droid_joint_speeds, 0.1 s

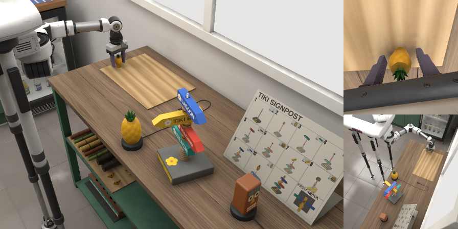R joints -73 85 93 91 95 88 62, 732 253 34, 0 0 -100, -99 -17 0, 60. Torso joints 668. Base. Camera -101 -1319 1035, 48 63 -61, 80 -60 1

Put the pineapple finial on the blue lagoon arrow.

[0.01, 0.00, 0.01, -0.01, 0.00, -0.01, 0.09, 0.82, 0.000, 0.000, 0.000, 0.00]
